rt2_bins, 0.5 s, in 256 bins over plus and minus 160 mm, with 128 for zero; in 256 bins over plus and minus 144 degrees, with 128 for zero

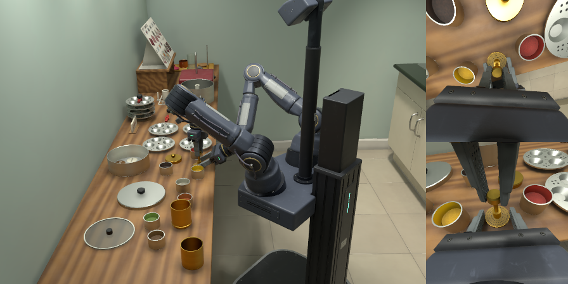R 439 122 16, 69 52 -50, 60 -80 0, 56. L 443 124 71, 0 0 -100, 30 -95 0, 24. Base. Camera -790 1336 949, 62 -66 -43, -74 -67 -3

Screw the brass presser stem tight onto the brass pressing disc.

0 128 128 128 128 128 128 151 128 128 128 128 128 77 228 128 128 128
